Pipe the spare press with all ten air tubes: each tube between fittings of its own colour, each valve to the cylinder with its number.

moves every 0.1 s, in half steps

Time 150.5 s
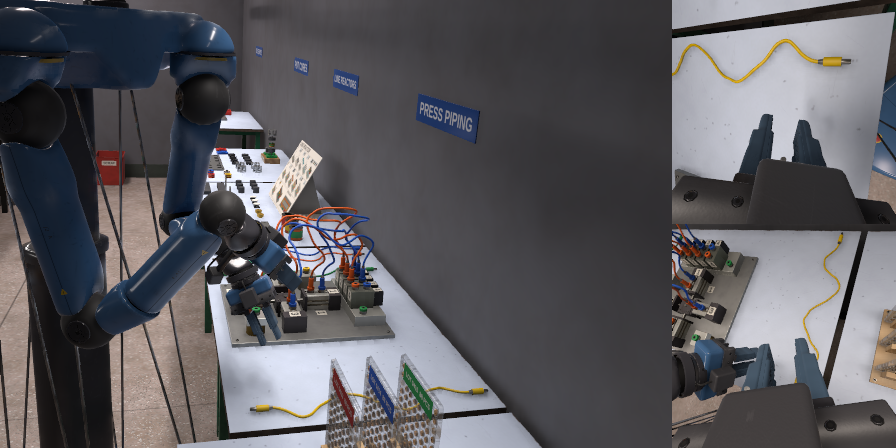C517 R484615528548570554564515424024e399629504 L474661556544587479410544492024e407622637

B500499476
B500500486
hold
hold
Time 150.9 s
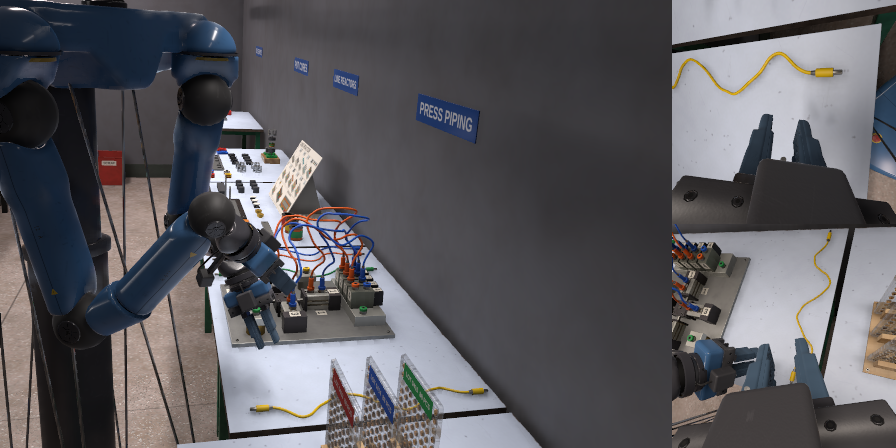C517 R483615525550570552561515422024e396629504 L474661553544587477410544495024e410622636

hold
hold
L500500498502500500500
hold
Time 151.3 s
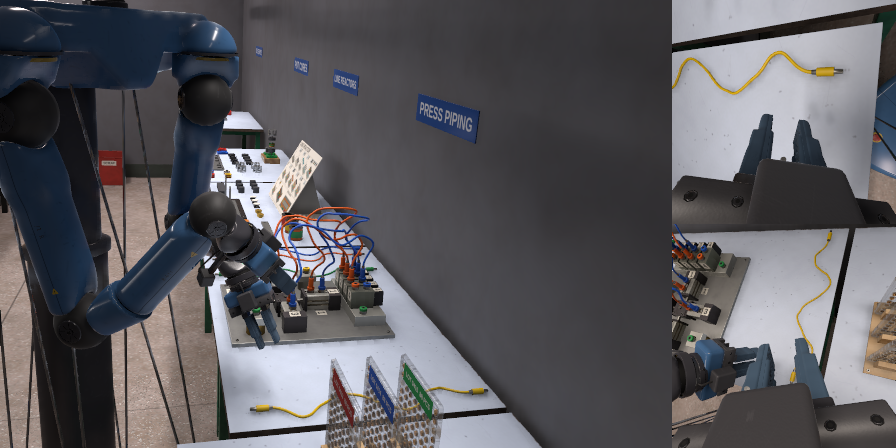C517 R483615525550570552561515422024e396629504 L474661553544587478410544496024e411622635

hold
hold
R503526516500500510500 L518506507504504498500
R509556530499500522500 L540512510510510496500
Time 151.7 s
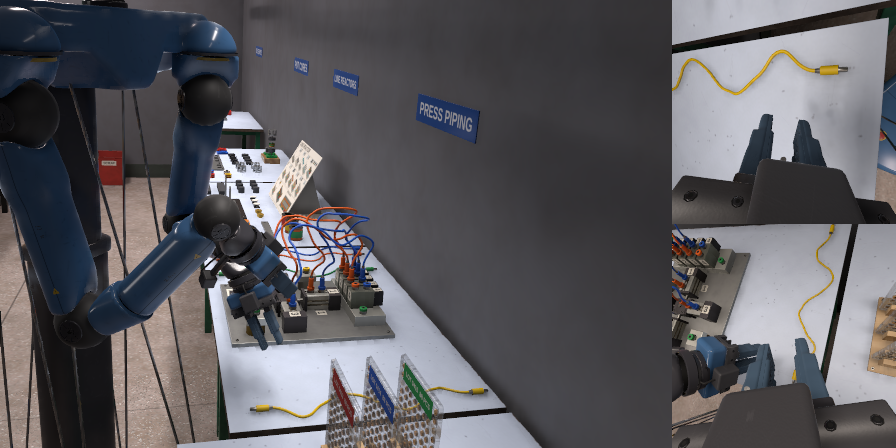C517 R483619528546572552560518422024e396629504 L477662554544587479411545499024e410622634

R519584535497502532500 L566522509514512493500
R529602531492504536500 L588532506516514491500
R535608526490504538500 L604538504519516489500
R535604520486504539500 L612536505519514487500
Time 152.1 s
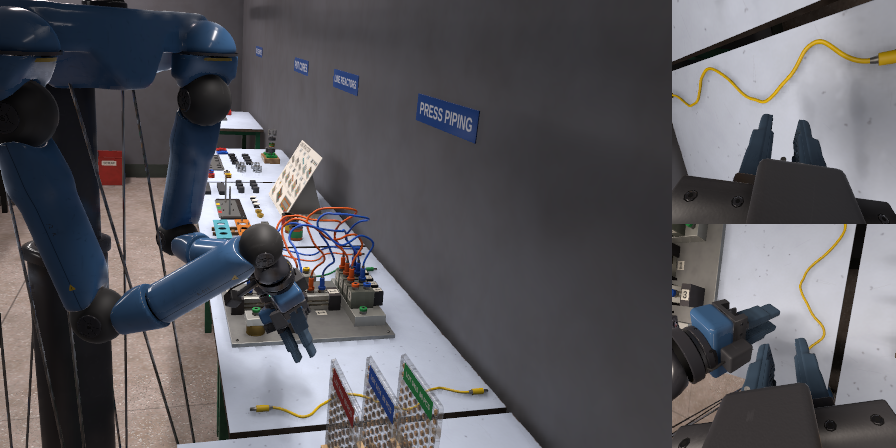C517 R490642534525585546551529419024e402627507 L497670554548586485415550515024e409627620

R529598515484504537500 L616534507519514489500
R524588511482504535500 L616532509520516489500
R518578507481502533500 L616528511520516489500
R512572505481502531500 L616524511520516491500
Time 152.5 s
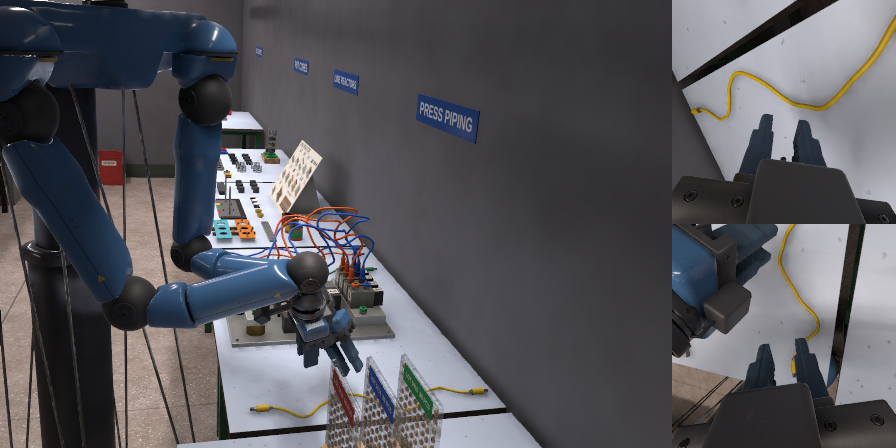C517 R495661536500594534541531414024e415622510 L523677556554584491422553532024e421631605

R504566502481504531500 L618520513522518491500
R498558500479504531500 L619516515522520491500
R492548500477502531500 L617510517522522493500
R484542501475502531500 L617506519524524493500
